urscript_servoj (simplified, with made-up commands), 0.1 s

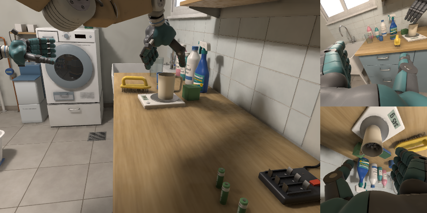R joints 51 24 52 -154 73 82, 794 -342 1096, 51 5 -86, -12 99 -2, 123, tips 0 -76 180, 43 73 184, 14 73 184, -14 73 184, -43 73 184. L joints 2 25 86 110 -34 -10, 619 264 1072, 84 -55 -7, -55 -81 -23, 156, tips 0 97 180, 43 -93 183, 14 -93 183, -14 -93 183, -43 -93 183. Torso joints 707. Camera -13 -841 1247, 78 50 -36, 55 -83 4
right: servoj([0.8816, 0.4252, 0.9103, -2.6965, 1.2676, 1.4341])
right: rq_move(54)
right: set_thumb([0.000, -0.076, 0.180])
right: set_index([0.043, 0.073, 0.184])
right: set_middle([0.014, 0.073, 0.184])
right: set_ring([-0.014, 0.073, 0.184])
right: set_little([-0.043, 0.073, 0.184])
left: servoj([0.0393, 0.4315, 1.5042, 1.9197, -0.5953, -0.1821])
left: rq_move(0)
left: set_thumb([0.000, 0.097, 0.180])
left: set_index([0.043, -0.093, 0.183])
left: set_middle([0.014, -0.093, 0.183])
left: set_ring([-0.014, -0.093, 0.183])
left: set_little([-0.043, -0.093, 0.183])
set_torso([0.707])

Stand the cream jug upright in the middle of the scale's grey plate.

right: servoj([0.9227, 0.4648, 0.9291, -2.6281, 1.3464, 1.3683])
right: rq_move(51)
right: set_thumb([0.000, -0.077, 0.180])
right: set_index([0.043, 0.074, 0.184])
right: set_middle([0.014, 0.074, 0.184])
right: set_ring([-0.014, 0.074, 0.184])
right: set_little([-0.043, 0.074, 0.184])
left: servoj([0.0395, 0.4315, 1.5043, 1.9182, -0.5946, -0.1808])
